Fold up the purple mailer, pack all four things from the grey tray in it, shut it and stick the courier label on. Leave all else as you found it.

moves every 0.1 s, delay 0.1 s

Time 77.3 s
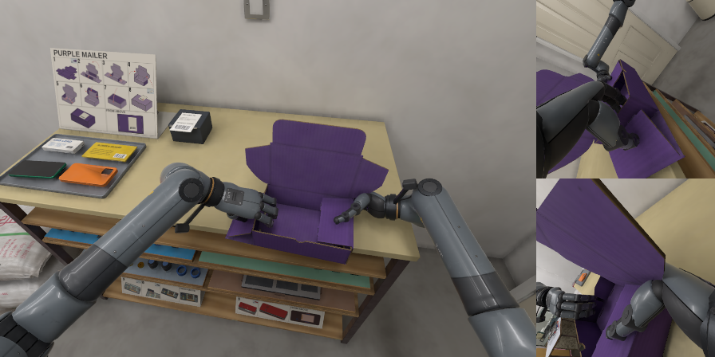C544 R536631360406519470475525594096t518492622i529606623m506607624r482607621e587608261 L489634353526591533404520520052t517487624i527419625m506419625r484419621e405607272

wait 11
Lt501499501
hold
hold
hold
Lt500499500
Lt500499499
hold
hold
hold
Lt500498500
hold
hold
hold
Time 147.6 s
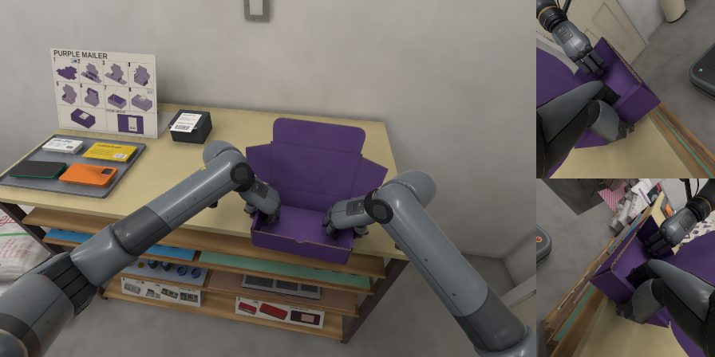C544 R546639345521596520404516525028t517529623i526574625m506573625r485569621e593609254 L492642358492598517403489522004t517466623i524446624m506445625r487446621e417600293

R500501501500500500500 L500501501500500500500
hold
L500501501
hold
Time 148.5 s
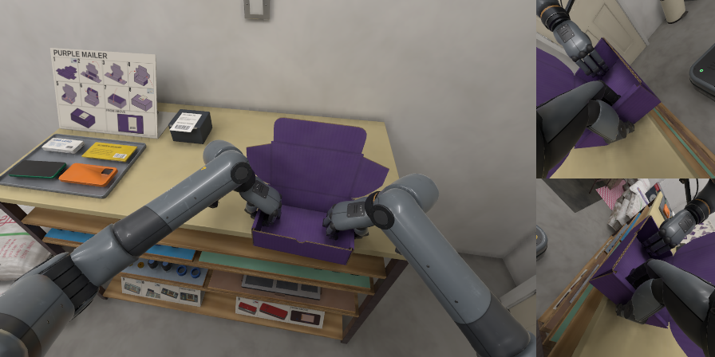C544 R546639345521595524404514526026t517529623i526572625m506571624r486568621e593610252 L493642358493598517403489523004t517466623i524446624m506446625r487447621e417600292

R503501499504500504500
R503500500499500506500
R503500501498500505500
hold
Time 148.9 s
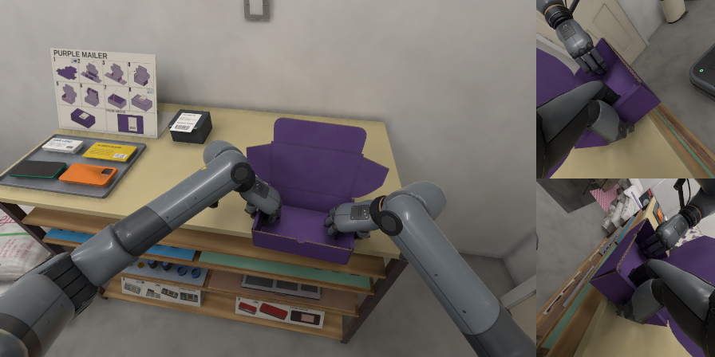C544 R547639345514595527404507526026t517529623i526572625m506571624r486568621e593611248 L493642358493598517403489523004t517466623i524446624m506446625r487447621e417600293

Rt500502500i499494499m500496500
R500500500t500503499i499493498 L500500500500500500500
Rt500504499i499492498m500496499r500499500
Rt501506499i499492499m500496499r500499500
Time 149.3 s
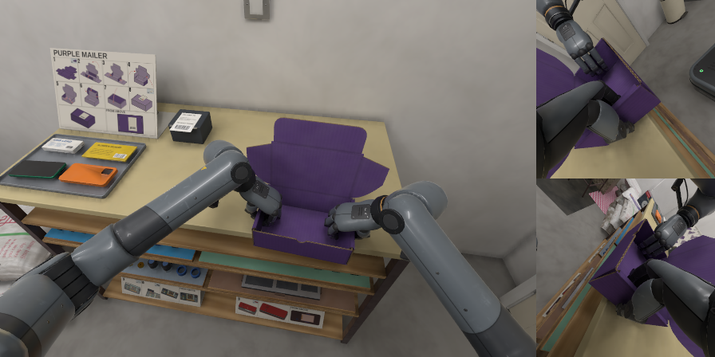C544 R546639345514595527404506526024t517529623i526570625m506569625r486567621e593611248 L493642358493598517403489523004t517466623i524446624m506446625r487447621e417600293

Rt501508498r500499500
Rt501509498i499493499r500498500 Lt504470487i498521489
R501500500499500501500t501510497i499491498m500495499
R502499500498499504500t501511497
R502499500497499506500t501512497i499490498r500498499
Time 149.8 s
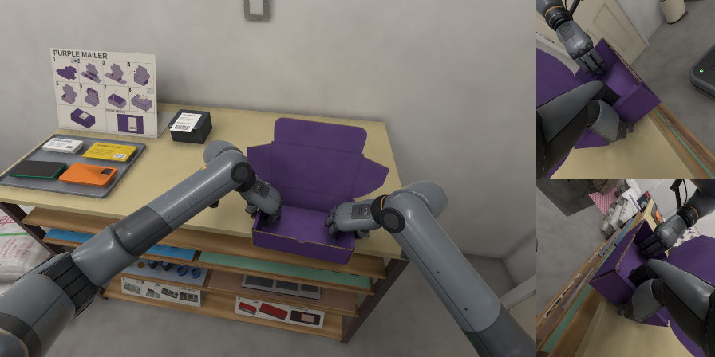C544 R546639345512596526404505526022t517530623i526569625m506569625r486566621e593611248 L493642358493598517403489523004t517466623i524446624m506446625r487447621e417600293

R502499500496499507500t501513496i499489497m500494498r500497499
R502498501496499507500 L499500500
Rt501515496i499488497m500493498r500498500
R501499500500500502500
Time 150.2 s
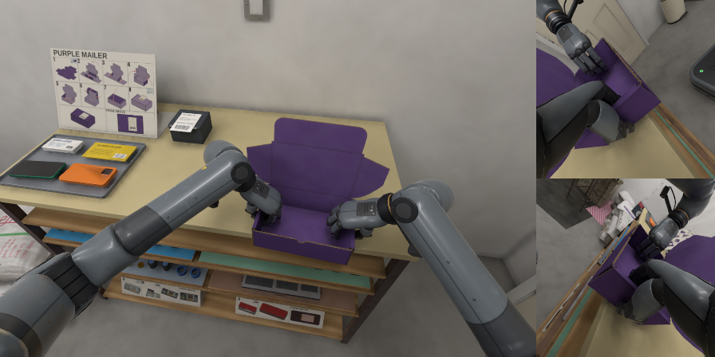C544 R547639345502598521403497524021t517531622i525568625m506568625r486566621e593610249 L493642358493598517403489523004t517466623i524446624m506446625r487447621e417600292

Rt502516495i499488497r500497499
R500499500t502518494i499487496m500492497
hold
Rt502520493i499486496m500491497
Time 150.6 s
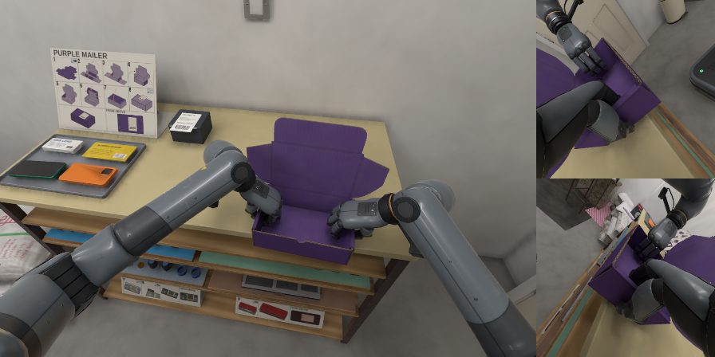C544 R547639345502598521403497524019t517532623i525568625m506568625r486566621e593610249 L493642358493598517403489523004t517466623i524446624m506446625r487447621e417600293

R500499500499500502500
R501498500497499506500i499487497
R501498501496498509500t503519493
R501499501498498510500t503521492i499487496m500493498r500497500
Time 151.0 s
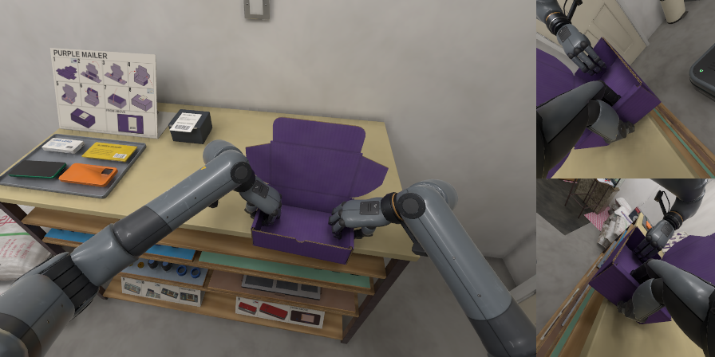C544 R547639345496598518403492523014t517535622i525565624m506565624r486565620e593610249 L493642358493598517403489523004t517467623i524447624m506446625r487447621e417600293

R501500500500499509500t503521491i499487495m500493497
R500499499501500508500t503523491i499486495m500492497r500497499
R500499499502501507500t503522491i499486495m500492497r500496499
R499500500t503521491r500495499
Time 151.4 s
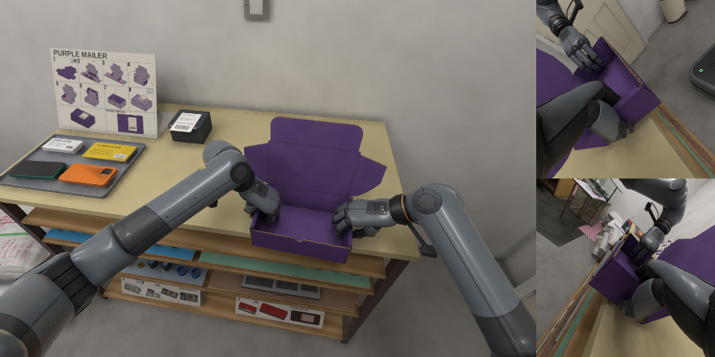C544 R547638345484597518405480522005t517539621i525560623m506561623r486563620e592611248 L492642358493598517403489522004t517467623i524447623m506447625r487448621e416600292

Rt504521491i499488496m500493498
Rt504522490i499487496r500495499
Rt504524489i499487495m500493497r500495498 Lt505468486m500504499r500504498
Rm500493497r500495498
Rr500495498
R498500500499500499500
R497501500498500493500
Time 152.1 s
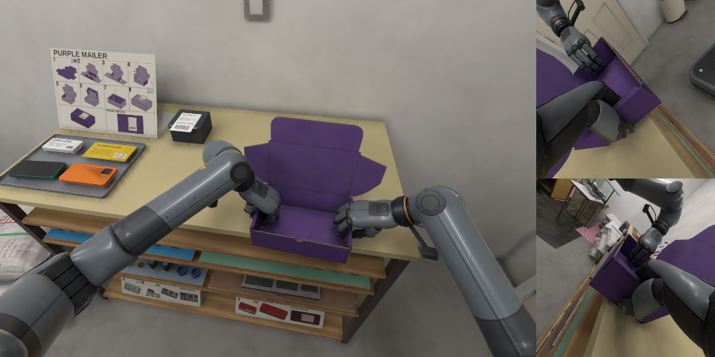C544 R547639345482597519405478522004t516539621i525559624m506560624r486562620e592612247 L492642358493598517403489522004t517467623i524447623m506447625r487448621e417600292

R496503501497500488500
R496504501497500486500
R496505501497500486500
R496507500497500486500
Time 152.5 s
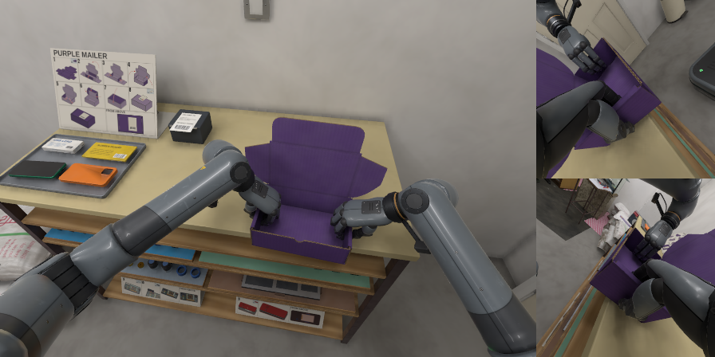C544 R547639345499599515403496523004t517539621i525558623m506559623r486560620e594609253 L492642358493598517403489522004t517467623i524447623m506447625r487448621e417600293

R497509500496500487500
R497511500496500489500
R498511500497500493500t503517493i500493498m500497499r500499500
Rt501505499i500499500m500499500r500501500
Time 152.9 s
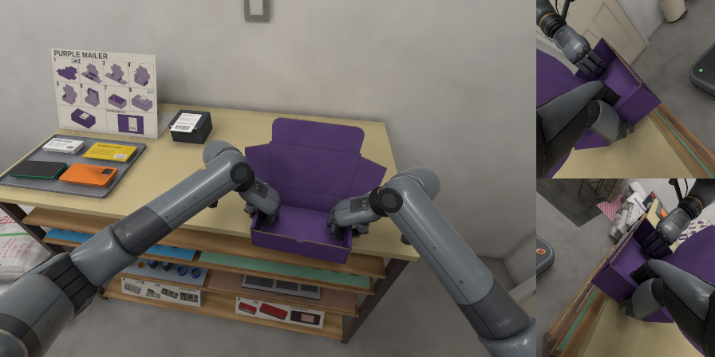C544 R547640346515598512403512523004t516538622i525558623m506559622r486559619e594607257 L492642359493598517403489522004t517467623i524447623m506447625r487448621e417600293

R500509499499500500500t500501500i500501501m500501501
R500507500500500502500t500500499i500502500m500502500r500502500
R501502500t500501499m500502500
R500499499500500502500m500502500
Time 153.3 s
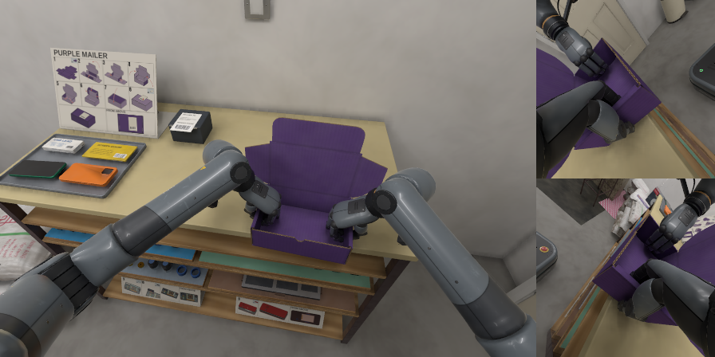C544 R547641345516598511403513523008t516535622i525559623m506559623r486560619e593607256 L493642358493598517403489522004t517467623i524447623m506447625r487448621e417600292

R500498499500500502500i500501500m500500501
R500498500t501503499m500499500r500499500
Ri500499500m500499500
Rt501499501i500504502m500502502r500503502
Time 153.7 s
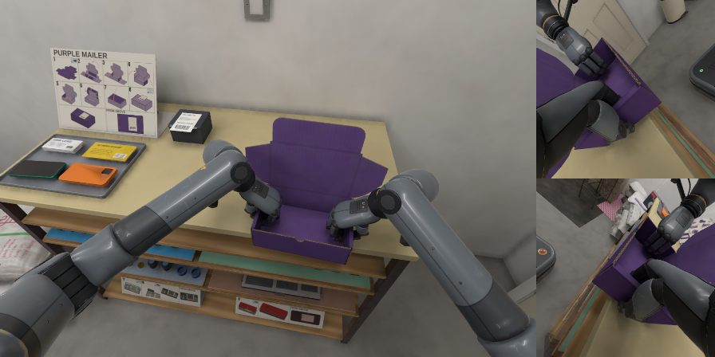C544 R547641345513599511403511523010t516534622i525560623m506560623r486561619e593608255 L493642358493598517403489523004t517467623i524447623m506447625r487448621e417600292

Rt501496502i500500502m500498502r500499502
Ri500499501m500497501r500498501
Ri500495500m500495500r500495500
Rt500499500i499494500m500494500r500495500 Lt504468485m500505497r500504499
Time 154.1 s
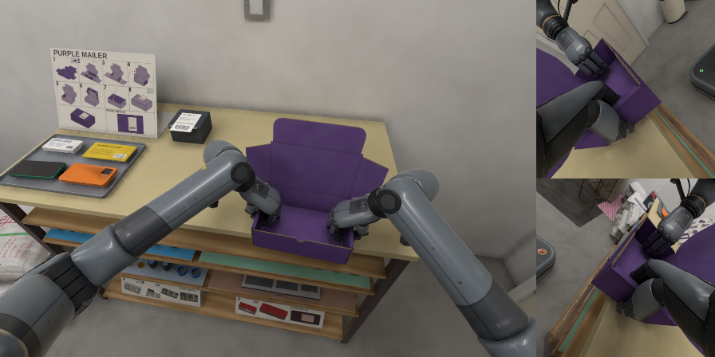C544 R547641345513598511403511523012t517531624i525560625m506558625r486559621e593608256 L493642358493598517403489523004t517467623i524447623m506447625r487448621e417600292

Rm500495500r500495500
Ri499494500m500500499r500495500
Rt500509498i500495498m500497498r501494500
Rt502522493i499489495m500493497r500497499
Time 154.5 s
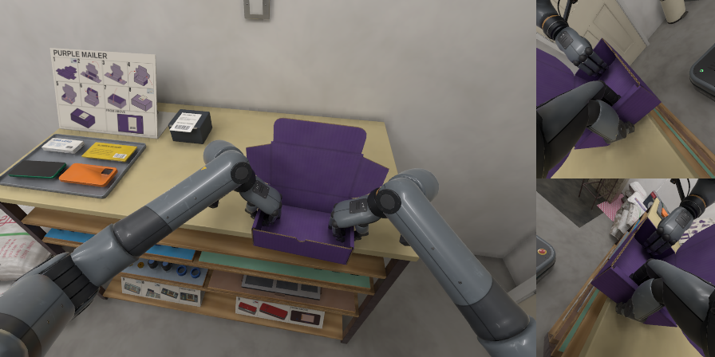C544 R547641345513598511403511523009t517530624i524555625m506555625r487555621e593608256 L493642358493598517403489523004t517467623i524447624m506446625r487447621e417600292

Rt504533486i499483491m500490495r500494498
Rt504533485i499482491m500490495r501493497
R500501500t504533485m500489495
R500503500500500499500
R500504500 Lr500506498
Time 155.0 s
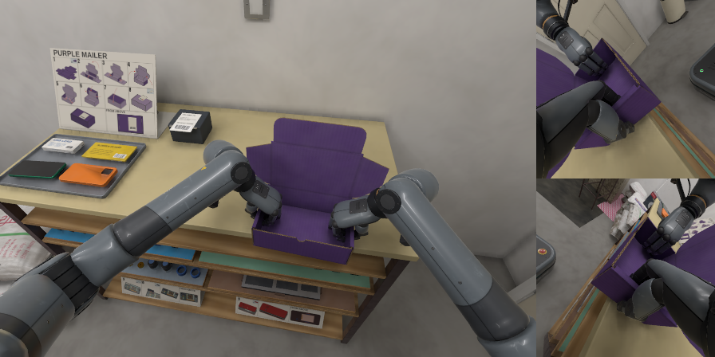C544 R547641345513598511403511522004t516534623i524553624m506554624r487553621e593608256 L493642358493598517403489523004t517467623i524447624m506446625r487447621e417600292

Rt505533485m500490495
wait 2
R501501500
R501498500 L500498501
R501492500 L500491500
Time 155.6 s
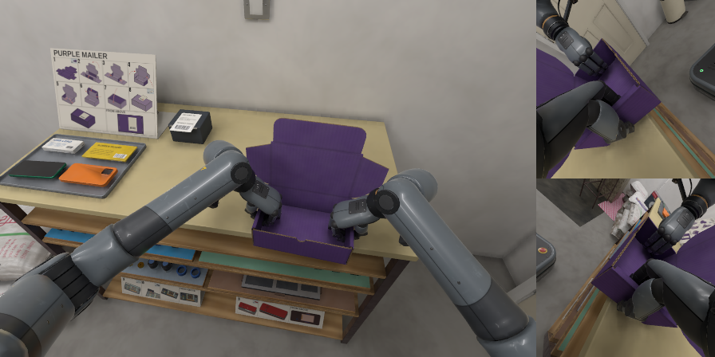C544 R546641345514598511403511522004t516534623i524553624m506554624r487553621e593607256 L493642358493598517403489523004t517467623i524447624m506446625r487448622e417600293

R500483500 L500482500
R500472500 L499472500
R500463500 L499464500
R501457500 L499458500
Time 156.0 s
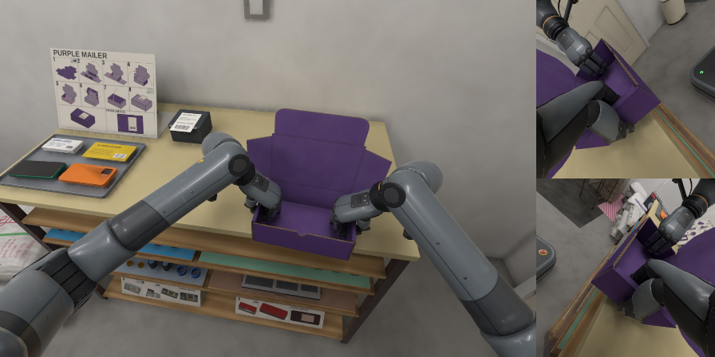C544 R546634345514598511403511522004t516533623i524553624m506554624r487553621e594606257 L493634358493598517403489523004t516467623i524447624m506446625r487447622e416599294

R501456500e501491515 L500456500
R501459500 L500458500
R500464500 L499464500r500507497
R500473500 L499474500
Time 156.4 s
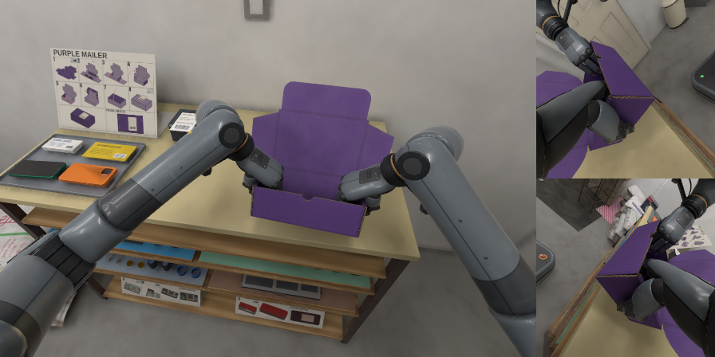C544 R547613345514598511403511522004t516533623i524553624m506553624r487553621e596601265 L493614358493598517403489523004t516467623i524447624m506446625r487447622e416592300

R500483500 L499483500
R500492499500500499500 L499492500
L500498500
R501500500
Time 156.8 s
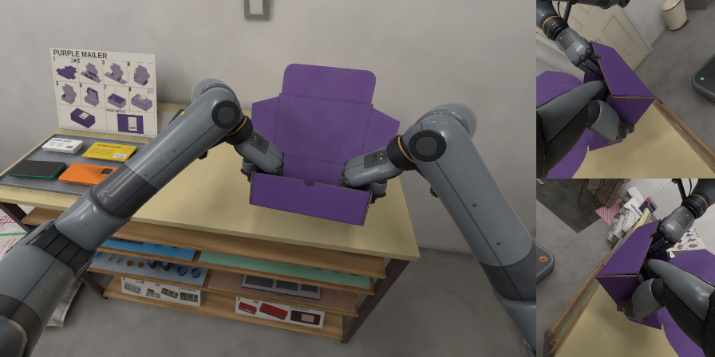C544 R546607345514598511403512522004t516533623i524553624m506553624r487553621e596599267 L493607358493598517403490523004t516467623i524447624m506446625r487447622e416590301

Rt506533484i499484492r501493497
Lt506469486
L499500500 B499500505
B498500515
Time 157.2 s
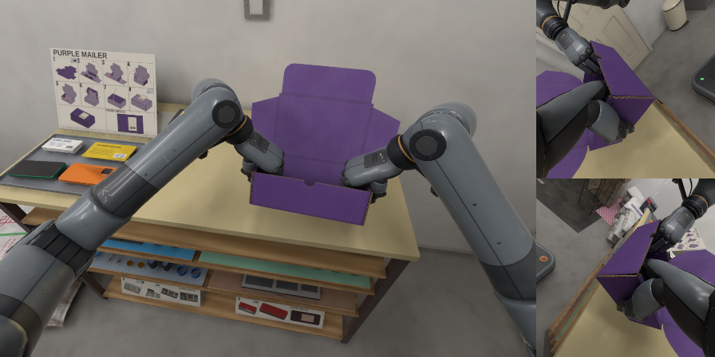C544 R547607345514598511403512522003t517534623i524553624m506554624r487553621e596599267 L493607358493598517403490523004t516467623i524447624m506446625r487447622e416590301

B497500527
B495500537
R498500500 L497500500 B493500546
B492500554
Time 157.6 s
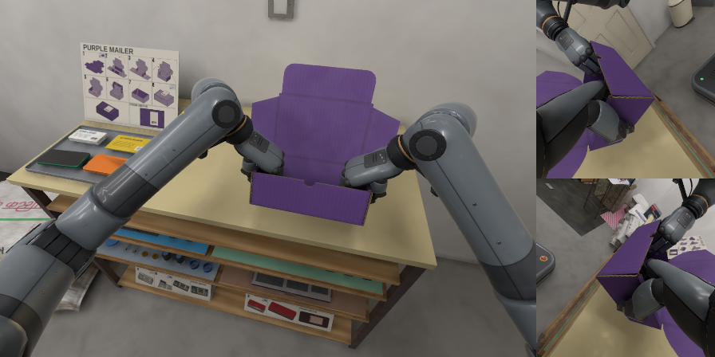C544 R546607345514598511403512522003t517534623i524554624m506554624r487553621e597599265 L493607358493598517403489523004t516467623i524447624m506446625r487447622e417590303

R499499499 L498500499 B492500561
B491499567
Rt506533485i499484493m500489494r501492496 B490499572
L498500500 B489499575
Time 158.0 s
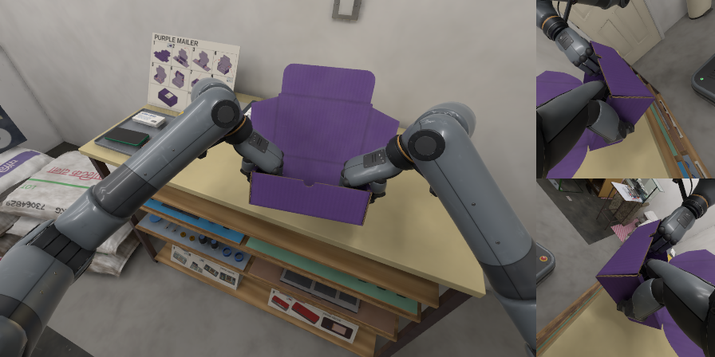C544 R546607345514598511403512522003t517534623i524554624m506554624r487553621e596599267 L493608358493598517403489523004t516467623i524447624m506446625r487447622e416590301

R499499499 B489499578
B489499579
B489499578
R501500500 Lt506469486i498519490m500505498r500508496 B489499575
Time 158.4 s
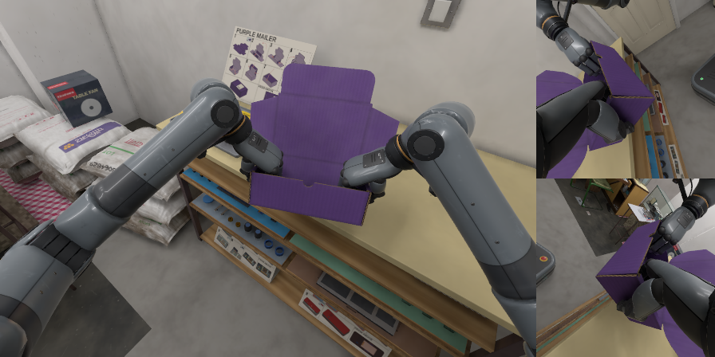C544 R546607345515598511403512522004t517534623i524554624m506553624r487552621e597599265 L493607358493598517403490523004t516467623i524447624m506446625r487447622e418590304

B490499572
L500499499 B491499567
B492499561
B492499553
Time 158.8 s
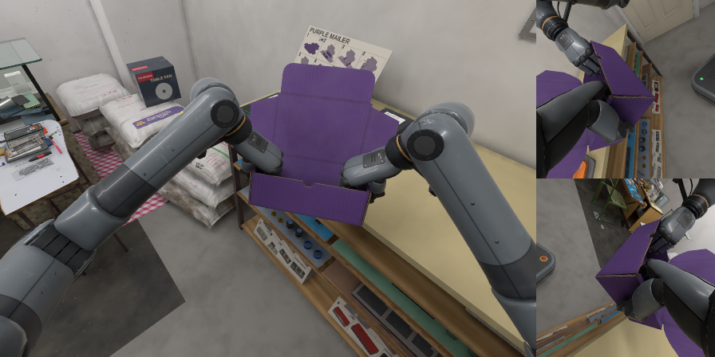C544 R546607345515598511403512522004t517534623i524554624m506553624r487552621e597599265 L493607358493598517403490523004t516467623i524447624m506446625r487447622e418590303

L501500500 B493499545
R502500499 B495499535
B497499526
R503500500 B498500517
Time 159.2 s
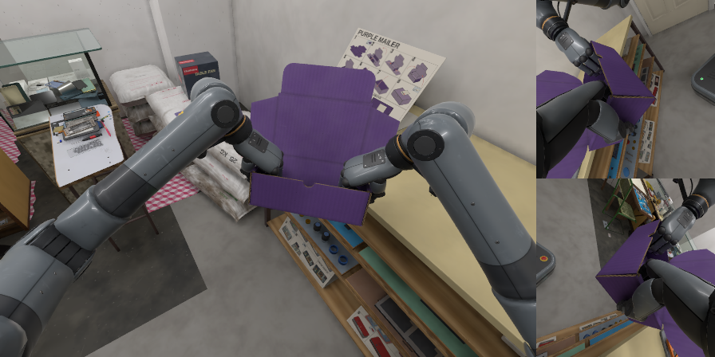C544 R546607345515598511403512522004t517534623i524554624m506553624r487552621e597599267 L493607358493598517403490523004t516467623i524447624m506446625r487447622e417590302

R503500500 L502500501
B506500501
B515500500
B526500503
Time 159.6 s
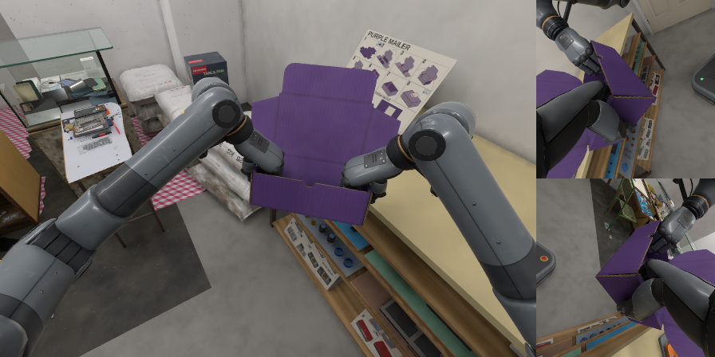C544 R547606345515598512403512522004t517534623i524554624m506553624r487552621e596599268 L493607359493598517403489523004t516467623i524447624m506446625r487447622e416590303

B536500505
B545500507
B551500507
B557500507
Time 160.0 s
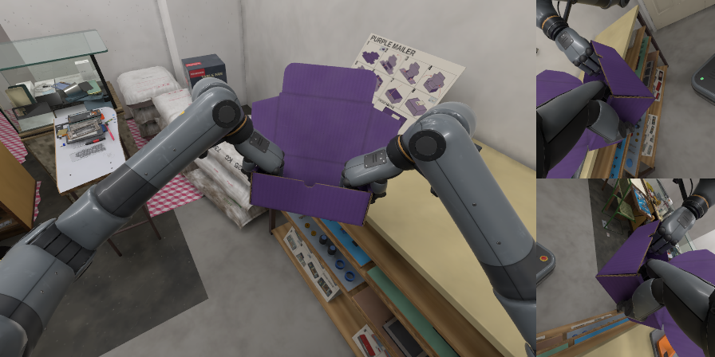C544 R547607345515598511403512522004t517534623i524554624m506553624r487552621e596599267 L493607358493598517403489523004t516467623i524447624m506446625r487447622e416590301

B561500507
Rt507533485i499485494 B564501507
B564501507
B563501505
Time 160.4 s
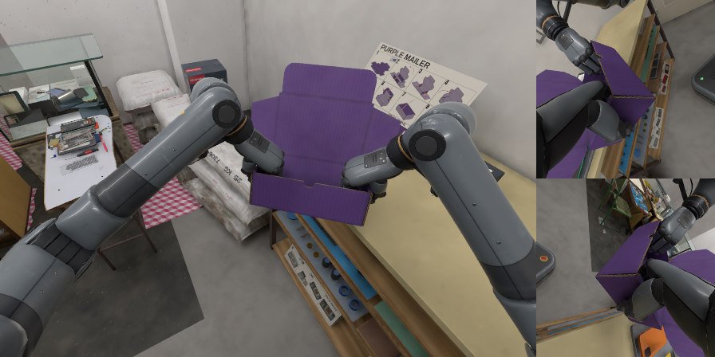C544 R546607345514598511403512522004t517534623i524554624m506553624r487552621e595599263 L493607358493598517403489523004t516467623i524447624m506446625r487447622e416590298

B559500504
B554500504
B548501504
B540501504
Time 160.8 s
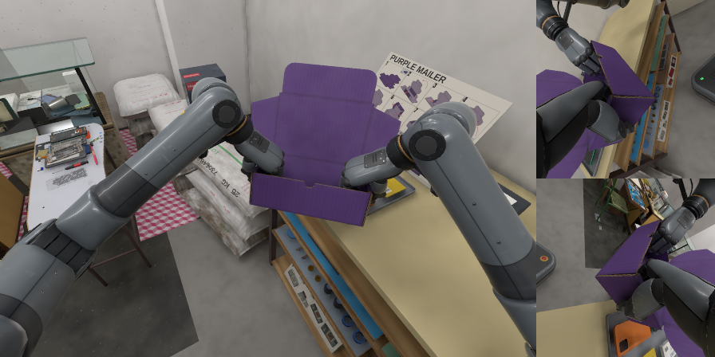C544 R546607345514598511403512522004t517533623i524554625m506553624r487552621e596599266 L493608358493598517403489523004t516467623i524447624m506446625r487447622e416590301

L498499498 B530500502
B520500499
B509500500
B502500497
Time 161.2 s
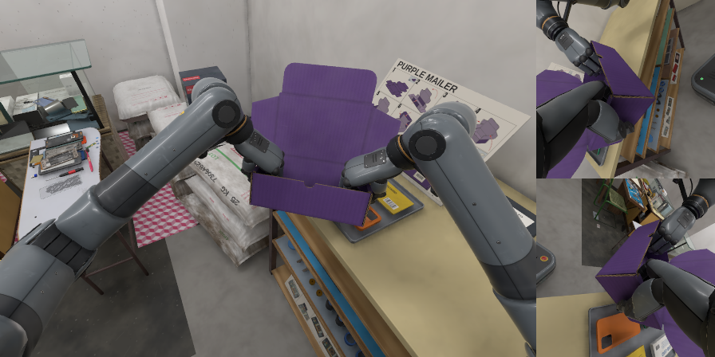C545 R546607345514598511403512522004t517533623i524554625m506553624r487552621e596599265 L493608358493598516403490523004t516467623i524447624m506446625r487447622e416590300

B499500490
B499500480
B499500470
R503501501 L502501501 B500500462
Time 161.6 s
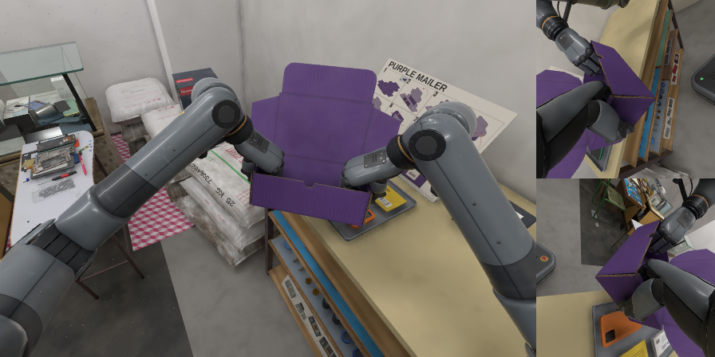C544 R547607345515598511403512522004t517533623i524554625m506553624r487552621e596599268 L493607358494598517403490523004t516467623i524447624m506446625r487447622e416590301

L502500500 B500500456
B499500450
R501499498 B498500443
L500499499 B499500437
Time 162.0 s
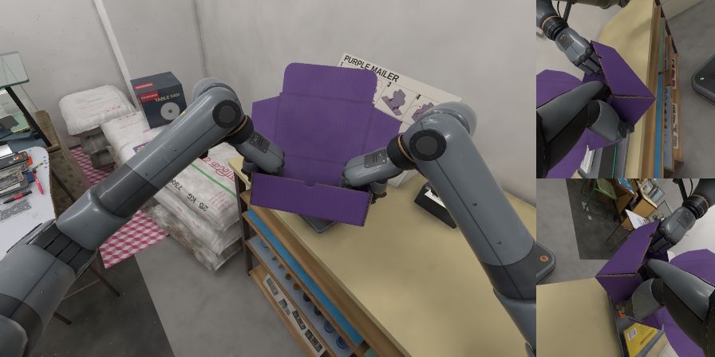C544 R547607345515598511403512522004t517533623i524554625m506553624r487552621e595599269 L493608358493598517403490523004t516467623i524447624m506446625r487447622e414590299

B499500432
B499500428
B498500424
R501500499500502500500 B498500421
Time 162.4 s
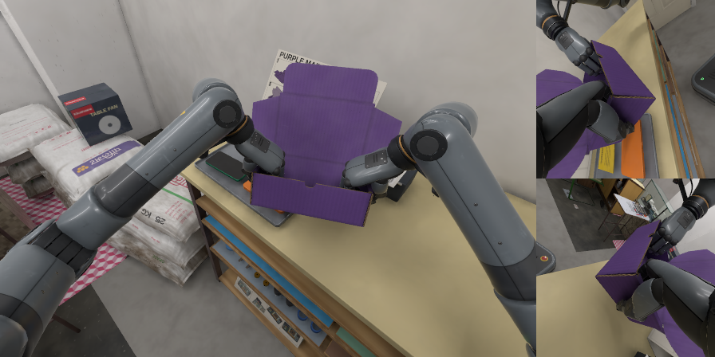C544 R547607345515598511403512522004t517533623i524554625m506553624r487552621e595599269 L494608358493598517403490523004t516467623i524447624m506446625r487447622e414590299

Rt506533484m500488493 B498500418
L500499499t507469486 B499500418
L500500500 B499500418
B498500419
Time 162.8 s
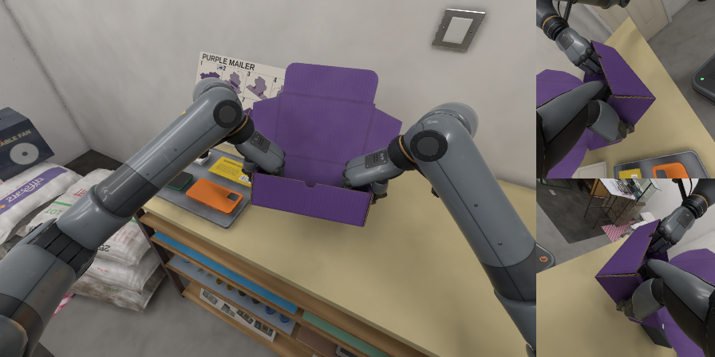C544 R547607345514598511403512523004t517533623i524553625m506553624r487552621e596599266 L494607358493598517403489523004t517467623i524447624m506446625r487447622e416590301

B498500420
B498500423
B498500428
B499500433
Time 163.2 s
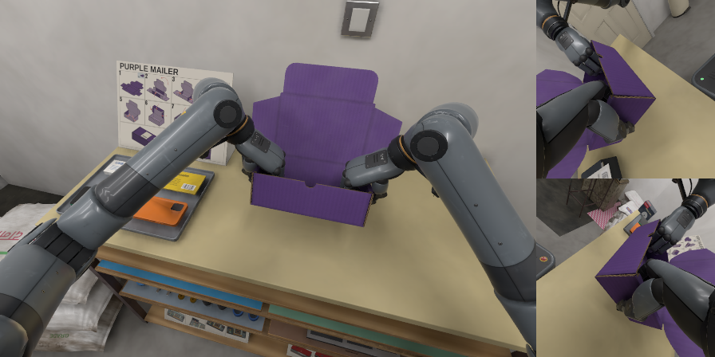C544 R547607345514598511403512523004t517533623i524553625m506553624r487552621e596599266 L494607358493598517403489523004t517467623i524447624m506446625r487447622e416590301

B499500438
B499500444
R500499500500500499500 B499500451
L498499499 B499500458
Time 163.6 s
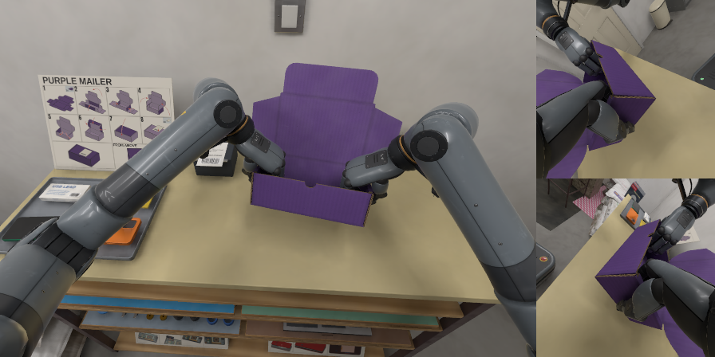C544 R547607345514598511403512522004t517533623i524553625m506553624r487552621e595599268 L494607358493598517403489523004t517467623i524447624m506446625r487447622e415590300

B499500466
R499500500 B499500474
B500500482
R499500500 L497500500 B500500491
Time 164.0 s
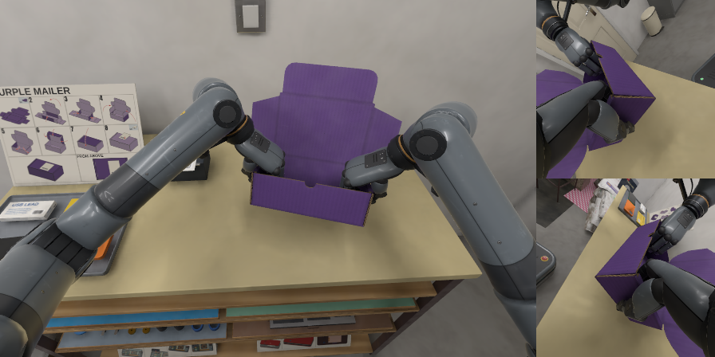C544 R547607345515598511403512522004t517533623i524553625m506553624r487552621e596599267 L493607358493598517403489523004t517467623i524447624m506446625r487447622e416590301

hold
hold
hold
hold
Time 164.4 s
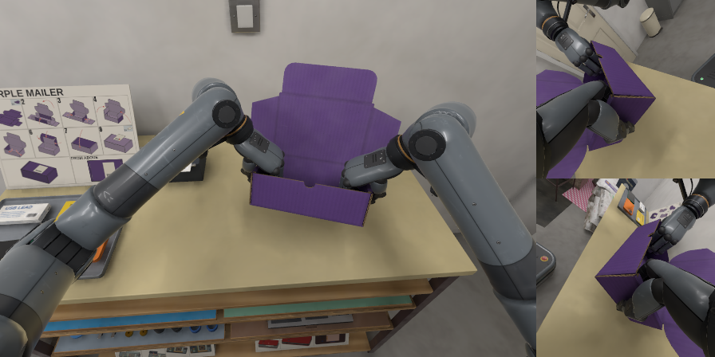C544 R547607345515598511403512522003t517533623i524553625m506553624r487552621e596599267 L493607358493598517403490523004t517467623i524447624m506446625r487447622e416590301

hold
R499511508500499500500 L499511506500499500500
R498522516500498500500i499486494 L497523512500497500500
R497527521500497500500 L496529516500496500500
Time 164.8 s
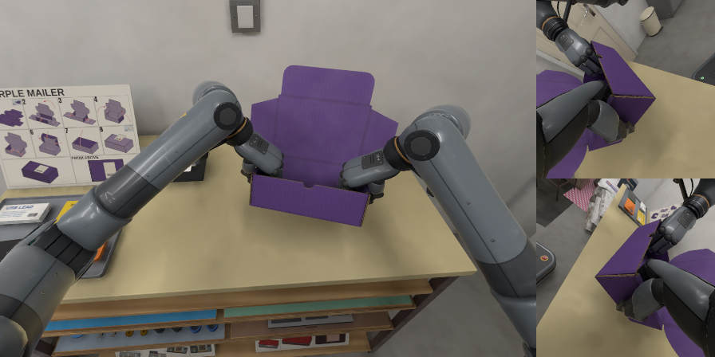C544 R546612348514598511403512520003t517533623i524553625m506553624r487552621e595599268 L493612361493598517403490522004t517467623i524447624m506446625r487447622e416591301

R497528521500497500500 L496530516500496500500
R497529519501498500500 L497530514500497500500
R498529517501498500500 L498529512501497500500
R498528513 L499527509
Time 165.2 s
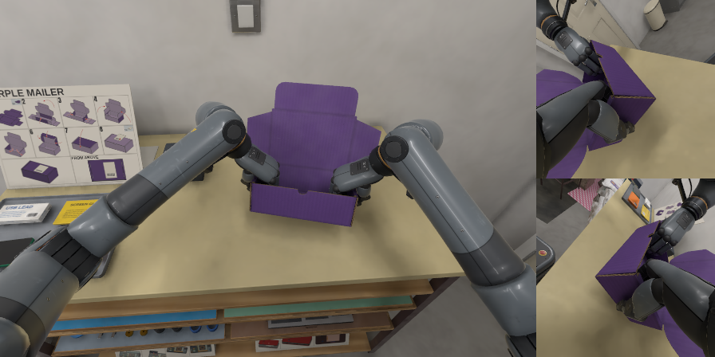C544 R545623356514598511402512516003t517533623i524553625m506553624r487552621e592599270 L491624366493598516402490518004t517467623i524447624m506446625r487448621e418593299

R499527509 L500527507
R499527506 L500526504500499500500
R500525504501500500500 L501523503
R500520502 L501520502
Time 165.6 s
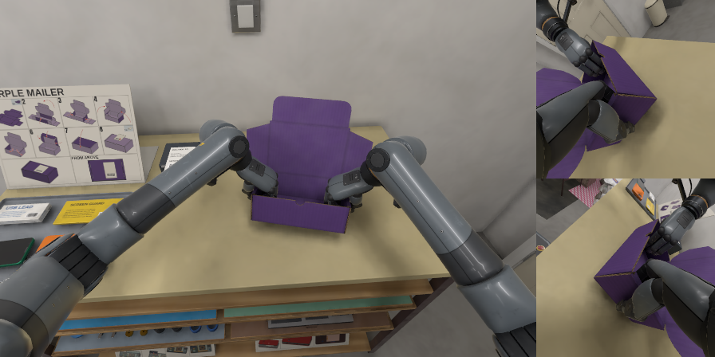C544 R545635360513598512402512514004t517533623i524553624m506552623r487551620e589600272 L491636369493598516402490517004t517467623i524447623m506447625r487448621e419596298

R500518502t504526490i499490496m500492496r500496498 L501517502t504476492i499514494m500503499r500504498
R500512502t501510498i500497499m500498500r500499500 L501511502t501491498i500505498m500501500r500501500
R500506502t499500500i500501500m500501501r500501500 Lt499500500i500499500m500499500r500499500
Rt500499500i500502500m500502501r500502501 Lt500500499i500498500m500498500r500498500
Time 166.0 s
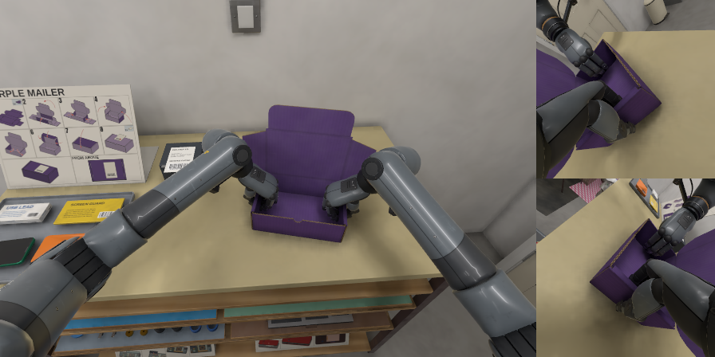C544 R545640361514598513402512514005t518531624i524553625m506552623r487551620e588602271 L491641370493598517402490516005t518469624i524447624m506447625r487448621e421597298

Rt500499499i500502500m500503500r500503500 Lt500501499i500498500m500497500r500498500
Rt500499499i500503500m500503500r500503500 L500501500t500501499i500498500m500497500r500497500
Rt500496499i501507500m500508500r499507500 Lt500504500i501493500m500493500r499493500
Rt500491500i501513500m500513501r499515501 Lt500510500i501487501m500487500r499490500
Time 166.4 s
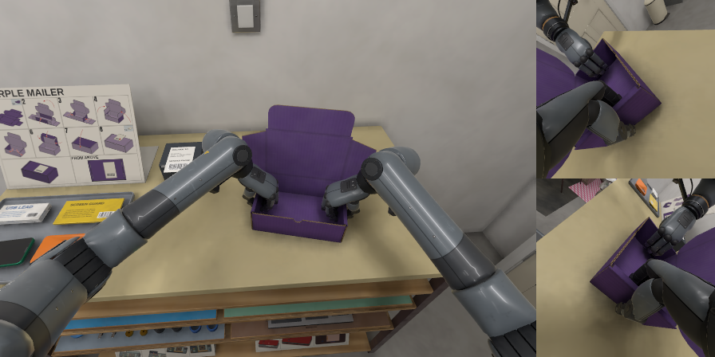C544 R545641361514598512402512514010t517529623i524556625m506556623r487554620e588602271 L491641370492598516402490516010t517471623i524444624m506443625r487445621e421597298

Rt500491500i501514500m500514501r499512500 Li501486501m500487500r499485500
Rt500496500r499510500 Lt500504500
R500500500r499506500 Li501493500m500496500
Li501495500
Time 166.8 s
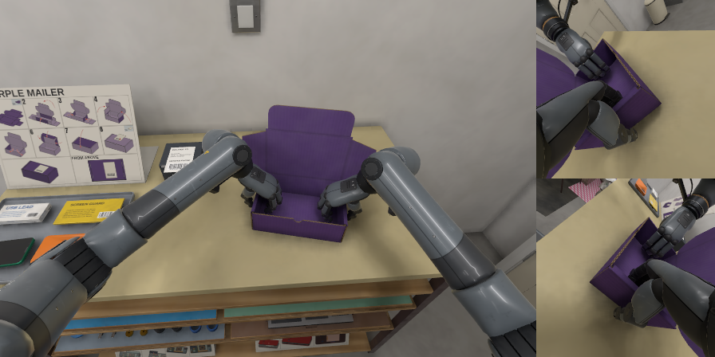C544 R545641361514598512402512515032t517521623i526570624m506570624r485569621e588602271 L491641370492598516402490516032t517479623i525432624m506430625r485430621e421597298

Li500495500
Li500496501
R500499500 L500499500
R500492499 L500492500
R500482499 L500482500
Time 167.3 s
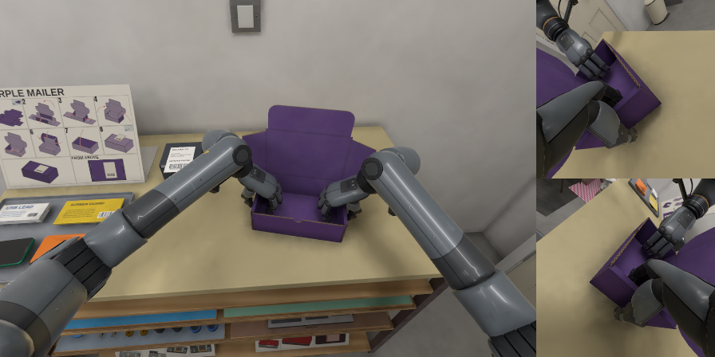C544 R545641361514598512402512515033t517522623i526571624m506571625r485571621e588602271 L491641370492598516402490516033t517478623i526428625m506429625r485429621e421597298

R500472499 L499471499i500502500
R501465498t499497500i500504500m500504500r500503500 L498463497500499500500t499503500i500499500m500496500r500496500
R503460498500498500500t499491500i501509500m500510500r499509500 L493461496500496500500t499509500i501493500m500490500r499490500
R506459499501494501500t499486500i501514500m500514500r499513500 L485464494499493499500t500514500i501487500m500485500r499487500
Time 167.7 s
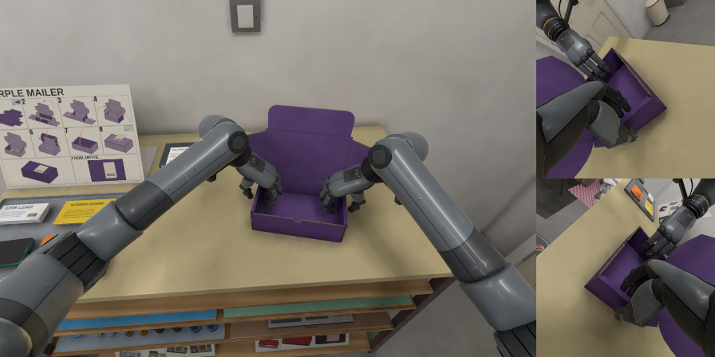C544 R545627360514598512402512514036t517521623i526573625m506573625r485573621e590598273 L490627369492598517402490515036t517479623i526426625m506427625r485427621e418593299

R513468500502489503500t500483500i502516500m500517500r499515500 L475478491499488498500t500517500i502484500m500483500r499485501
R519478502504485504500t500487500i501513500m500513500r499513500 L467492489499483498500t500518500i502483500m500483500r498482500
R521484502504484504500 L464499488499481498500t500518500i502483500m500483500r499484500
R523485503504483504500 L464500488499481497500t500513500m500487500r499488499
